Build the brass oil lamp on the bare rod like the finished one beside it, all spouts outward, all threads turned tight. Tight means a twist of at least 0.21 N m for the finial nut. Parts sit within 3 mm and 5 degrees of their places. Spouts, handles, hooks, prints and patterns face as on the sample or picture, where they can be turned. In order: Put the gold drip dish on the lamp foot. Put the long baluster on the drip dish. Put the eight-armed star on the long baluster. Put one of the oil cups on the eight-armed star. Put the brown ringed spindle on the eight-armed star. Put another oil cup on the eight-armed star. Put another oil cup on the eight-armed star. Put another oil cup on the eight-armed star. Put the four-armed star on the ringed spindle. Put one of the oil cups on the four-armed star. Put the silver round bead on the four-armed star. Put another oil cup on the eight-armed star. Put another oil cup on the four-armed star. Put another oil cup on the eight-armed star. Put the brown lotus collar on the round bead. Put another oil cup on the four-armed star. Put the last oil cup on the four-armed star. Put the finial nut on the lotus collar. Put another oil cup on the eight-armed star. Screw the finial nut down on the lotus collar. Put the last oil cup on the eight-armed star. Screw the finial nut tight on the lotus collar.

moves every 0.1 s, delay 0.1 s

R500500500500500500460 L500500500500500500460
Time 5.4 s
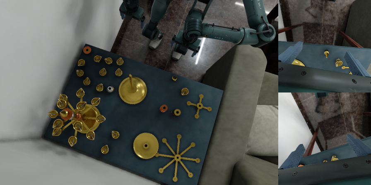C579 R495739399500600500588500452110e457715455 L561734354500600500588500453110e637688349

R501498488495498500460e499495497 L494499490496501504460
R503496470488495501460e499494493 L486499475491503509460
R501490447478491503460 L477494454483505515500
R499480428469488505467 L470487436474508520500
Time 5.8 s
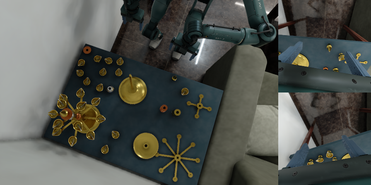C579 R496738390499599488590496457083e457713453 L557733346490599491586504450108e637688349

R495468420464485509500 L470476426467512521460
R492459423463484514500 L476466425463514517460e513497503
R489450429463484519500 L481457429460516513460e514494503
R487442435464483523500 L486450435458517509500
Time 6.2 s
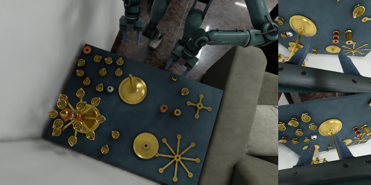C579 R492720353491575434599498485054e459710445 L544719311456573447573494432067e643687351

R488436444465484527500 L491446445456518505500
R490433453466485530500 L495445455455517500500
R496432464469486533500 L498448467457517496500
R501433472471487535500 L500451477457517492500
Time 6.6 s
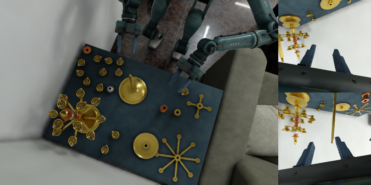C579 R488695334487535407595532499054e458706443 L542699293440535428557456431045e647687352

R506435479473488537500e497485495 L501457485457516489500
R510440486475489538500e496484497 L501464493459515486500
R514445493476491539500e497486497 L501472499459514483500
R519452498477492540500 L502480504460514481500
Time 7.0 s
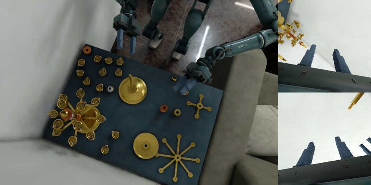C579 R491668325497492400563577491054e457700440 L542681287426502433531412464045e652685353

R524460501478492540500 L503490507462514478500
R527466504479493541500 L505498509463513476500
R529474506480494542500 L507507510464513475500
R531482507481494541500 L509515509466513474500
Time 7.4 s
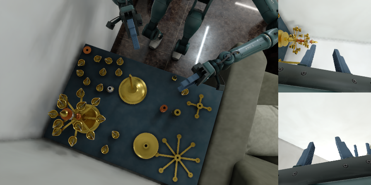C579 R504650327525464410502593464054e457694438 L544679291411496454492403524045e657684356

R530491508482495541500 L513523507467513472500
R527499509483495541500 L517529506468514470500
R524506510483495542500 L523537503470514468500
R522513510483495543500 L529542500472514467500
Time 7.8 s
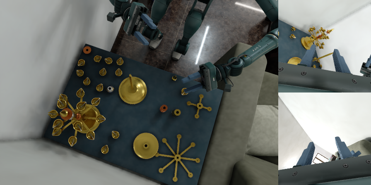C579 R515648330551467421458570443054e458694437 L550689293406515468467432566045e660682358

R519520509483494543500 L538546496474513465500
R516524509483493542500 L546548492477512463500
R510531508485492542500 L546541490482510466500
R504535508485491543500 L539532491487508473500
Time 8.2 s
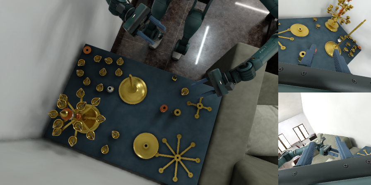C579 R522657334573489432434516426054e459694435 L568709291419551473459484590045e665679360

R498539509486489543500 L525519494493504484500
R492541510488487543500 L511508497498501493500
R484543510490486543500 L502501500
R476545512492484543500
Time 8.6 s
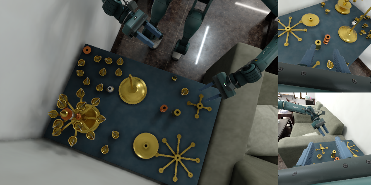C579 R520674338578528444456462419054e458689435 L577716288429565471463501593045e666677361

R468544514494483542500
R461542516497481542500
R452538519501480542500
R445533523505480541500
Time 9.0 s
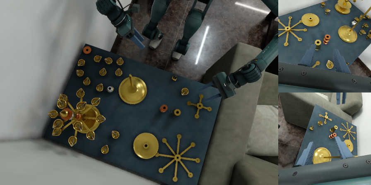C579 R503695345555574462517446418054e457679435 L577716289429565471463500593045e666677361

R437526529510479541500
R432517533515479539500e502471501
R438507532517483532500
R451500528516488524500
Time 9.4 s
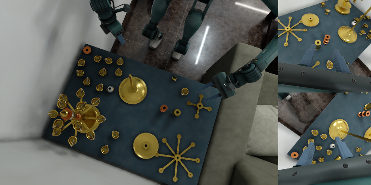C579 R475703359513599490562484423054e458668435 L577716289429564471463500593045e666677361

R470498519511493515500
R488498507
R498500501501499501500
hold
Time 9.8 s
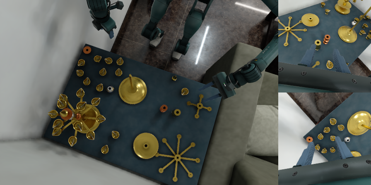C579 R467703364500600500568500426054e458666435 L576716289429564471463500593045e666677361

hold
R501502500 L500502500
R501508500e500508500 L500508500e500510500
R500516500e500516500 L500515500e500518500
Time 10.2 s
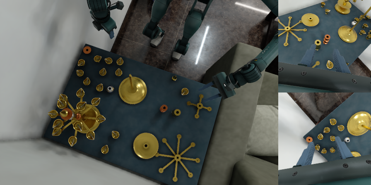C579 R467704364500600500568500427054e458667435 L576717289429564471463500593045e666678361

R500522499e500521500 L500523500e500522500
R500524499e500522500 L500525500e500521500
R500524500e500522500 L500524500e500521500
R500523501e500522500 L500522500e500522500
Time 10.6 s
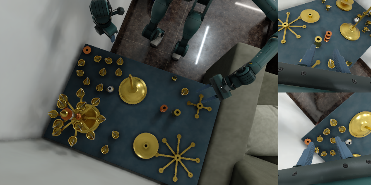C579 R467715363500600500568500427054e458677435 L576728289429564471463500593045e666688361

R500521500e500522500 L500521500e500522500
R500521500e500522500 L500521500e500522500
R500521500e500522500 L500522500e500522500
R500521500e500521500 L500521500e500522500
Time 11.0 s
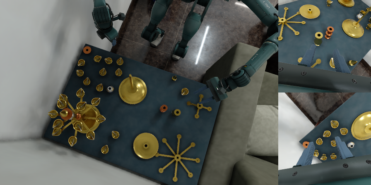C579 R467724363500600500568500427054e458686435 L576738289429564471463500593045e666698361

R500519500e500520500 L500519500e500521500
R500514500e501517499 L500514500e500518500
R500507500e501510499 L500507500e500510500
L500501500
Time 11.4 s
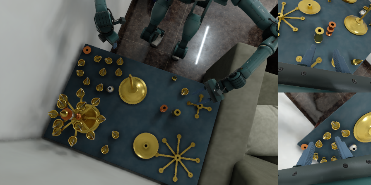C579 R467731363500600500568500427054e458693435 L576744289429564471463500593045e666704361

hold
R500501500
hold
hold
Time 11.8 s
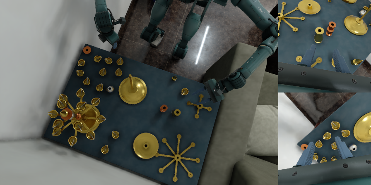C579 R467730363500600500568500427054e458693435 L576743289429564471463500593045e666705361

B503502497
B509507492
B517513486
B525519480
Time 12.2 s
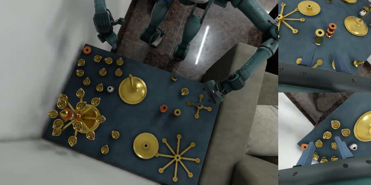C579 R465730362500600500566500425054e458693433 L573743284428564473465500594045e664705354

B531523474
B537527468
B542530465
B545533463
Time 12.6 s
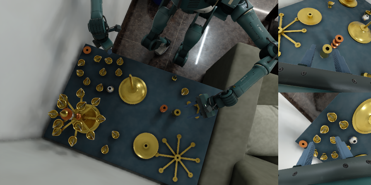C579 R460730354500600500560500420054e459693428 L561743269427564479472500596045e659705336

B546534461
B546534460
L500500500 B545532462
B543531464
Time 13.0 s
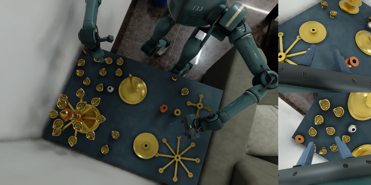C579 R450730343500600500549500413054e458693415 L539744245424564489485500599045e642705294

B539528467
B534525471
B528521476
B522516482
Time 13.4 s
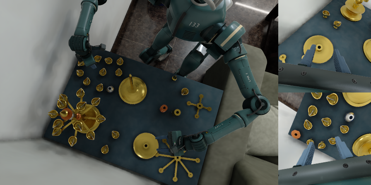C579 R442730336501600500542500409054e456693408 L523744231424565495493500600045e632705275

B514510489
B506505495
hold
hold
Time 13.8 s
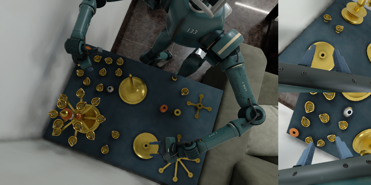C579 R440730334500600500539500408054e456693405 L517744227424564497496500600045e626705264

hold
hold
hold
R500508504 L501491504
R499518509 L502485510
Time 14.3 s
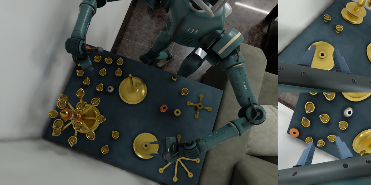C579 R440731334500600500539500408054e455694406 L517743227424565497496500600045e626704265

R499530515 L504490518
R499539521 L505504523
R500542529 L503523516
R501540536 L498537504
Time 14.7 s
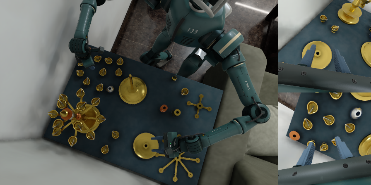C579 R439742340500600500539500408054e453699412 L519741234424565497496500600045e630704266

R502535536 L492543489500501501500
R502531532500501500500 L488542480
R502524520 L489533483
R501518508 L492521491
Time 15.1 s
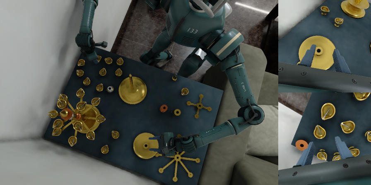C579 R440758355500600500538500408054e452707429 L516758231423564498497500600045e625710264

R500510503500500500500 L496511496
hold
hold
hold
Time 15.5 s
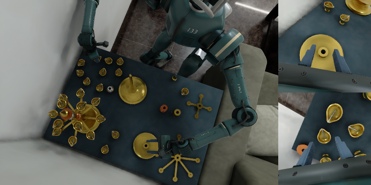C579 R440763357500600500538500408054e452709431 L514764228423564498497500600045e622713264

L497507500
L494515500499500500500
L493518500
L495518500
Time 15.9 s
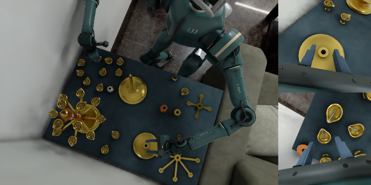C579 R440763357500600500538500408054e452709431 L513767228423564497497501600045e620714264

L495515500
L496513500
L497507500
hold
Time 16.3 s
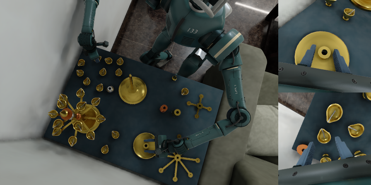C579 R440763357500600500538500408054e452708431 L510774228423564497497501600045e617717264

hold
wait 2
L500500500500500500460
L500500500500500500460
L500500500500500500460
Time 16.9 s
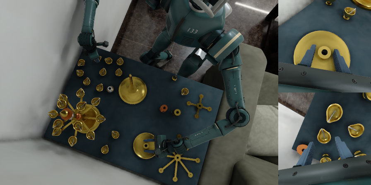C579 R440763357500600500538500408054e452708431 L510774228423564497497501600043e616717264

L500500500500500500466
hold
hold
L500495500
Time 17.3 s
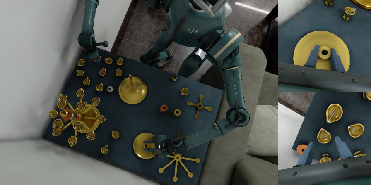C579 R440763357500600500538500408054e452708431 L510774228423564497497501600030e617717264

L500486500
L498471503500501500500e504484499
L498457508500503500500e507477499
L496448515500505501500
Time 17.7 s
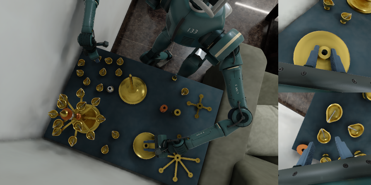C579 R440763357500600500538500408054e452708431 L510763230423564498499501600029e618711263

L495447522500506500500
L493446527500507500500
L492447529500508500500
L492448531500508501500
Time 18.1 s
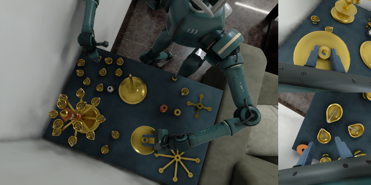C579 R440763357500600500538500408054e452709431 L508743239424564505508501600029e620705263

L491448533500507501500
L491449534500507500500
L491450535500508500500e493480501
L492452535501508501500
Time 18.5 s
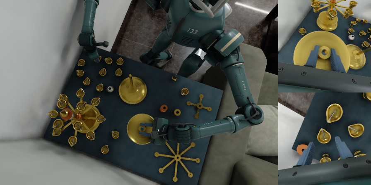C579 R440763357500600500538500408054e452709431 L504721254425564513519502598029e619698263

L491452536501507501500
L490453539500507500500
L490455541500507500500
L490459544500507501500
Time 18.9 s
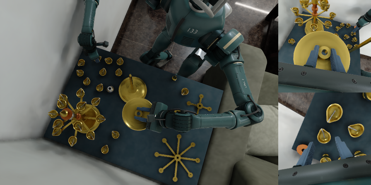C579 R440763357500600500538500408054e452708431 L500700271427564522530501595029e613689264

L490464548500508501500e482479505
L489471551500508500500e481479506
L488477554500507500500e479481507
L488488553500507501500e481486506
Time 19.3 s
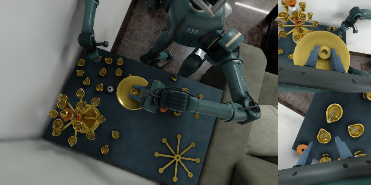C579 R440763357500600500538500408054e452708431 L496686292430564530541501591029e605681266

L490502545500505501500e485492504
L493511531501503500500e490497502
L497515517501502500500
L499513507
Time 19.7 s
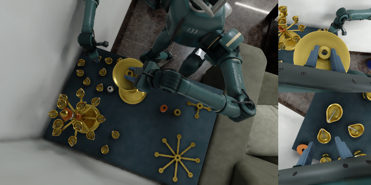C579 R440763357500600500538500408054e452708431 L492688310432564535546501589029e598676268

L500506501
hold
hold
L501506499
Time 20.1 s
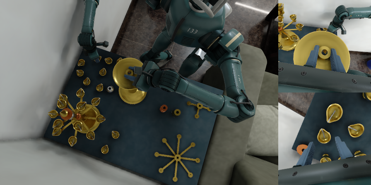C579 R440763357500600500538500408054e452709431 L492690311432564536547501588029e598677268

L502513499
L502516500501500500500
L501517500
L500521500
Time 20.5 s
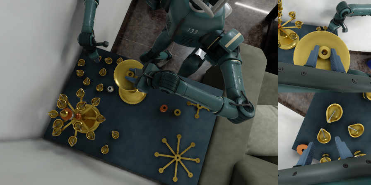C579 R440763357500600500538500408054e452709431 L493697310432564536547500588029e600680267

L500526500
L500535500
L501544500
L501548500e502516496
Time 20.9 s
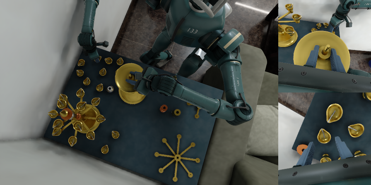C579 R440763357500600500538500408054e452709431 L492712310432563536547500588030e600687265

L501550500500501500500e502516496
L500550500e498517497
L500550500
L501550500
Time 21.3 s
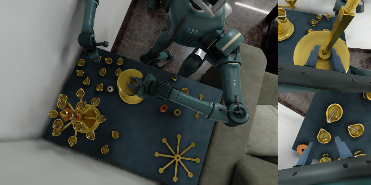C579 R440763357500600500538500408054e452709431 L492732310432563537548500588030e600692263

L501550501
L500546501
L500541500e493516500
L501532500e495510500
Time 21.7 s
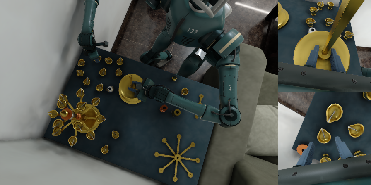C579 R440763357500600500538500408054e452709431 L492753310432563536547500588029e598701263

L501521500
L500514500
L500511500
hold
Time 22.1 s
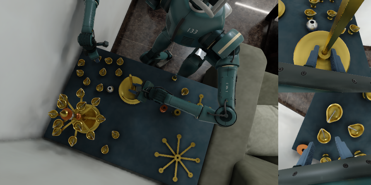C579 R440763357500600500538500408054e452709431 L492762310432563536547500588029e597705263

L501501500
hold
L500499500
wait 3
L500498500
hold
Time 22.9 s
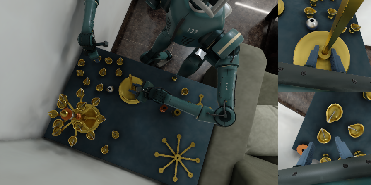C579 R440763357500600500538500408054e452709431 L492763310432563536547500588029e596706263

hold
hold
L500500500500500501516
hold
hold
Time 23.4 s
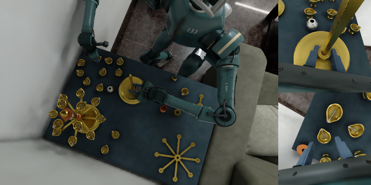C579 R440763357500600500538500408054e452709431 L492763310431563536547501588035e596706263

hold
L504497498
L511490495
L521482489
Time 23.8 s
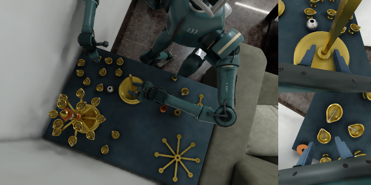C579 R440763357500600500538500408054e452709431 L493763310431563536547501588045e597706262

L532476482
L541474477500500499500
L547474474
L550476472500500499504
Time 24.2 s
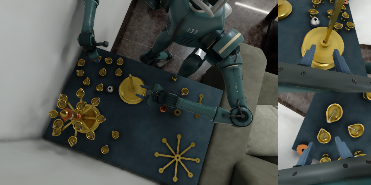C579 R440763357500600500538500408054e452709431 L506753303431563536547501588045e615704262

L551477471
L550480471
L551483470
L553489469
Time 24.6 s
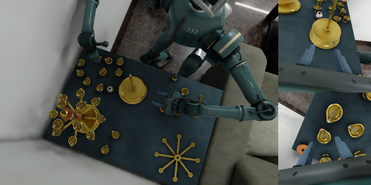C579 R440763357500600500538500408054e452709431 L530742288432564536547501588049e646705273

L553497469
L549507471500500499500
L540517476
L527523484
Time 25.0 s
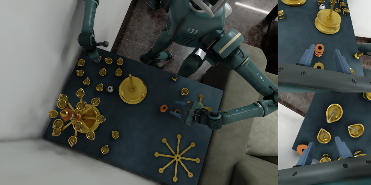C579 R440763357500600500538500408054e452709431 L552742275432564535547501588049e661707285

L512522493
L503517498
hold
hold
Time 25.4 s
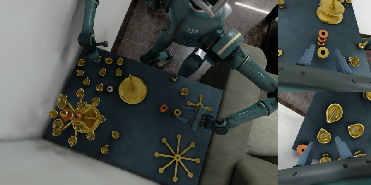C579 R440763357500600500538500408054e452709431 L557750272432564536547501588049e662707286

L500500500
hold
L498504501
L496511502
L495516503
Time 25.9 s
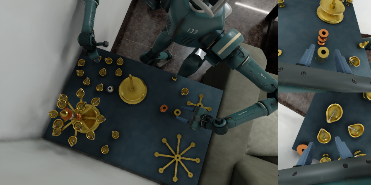C579 R440763357500600500538500408054e452709431 L557751273432564535547501588049e662707285

L494518503499500500500
L495516502
L496514502
L497510502
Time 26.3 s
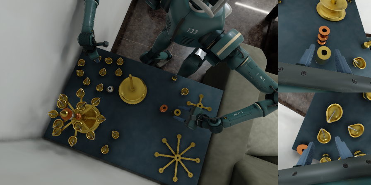C579 R440763357500600500538500408054e452709431 L554758274432564535547501588049e660707283

L499505501
hold
hold
L500499499500500500460
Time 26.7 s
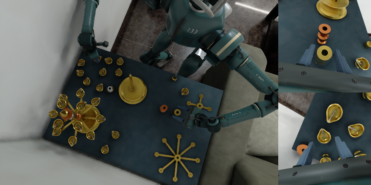C579 R440763357500600500538500408054e452709431 L553761274432564535547501588049e659707283

L500499500500500500460
L500500500500500500460
L500500500500500500465
L500498500
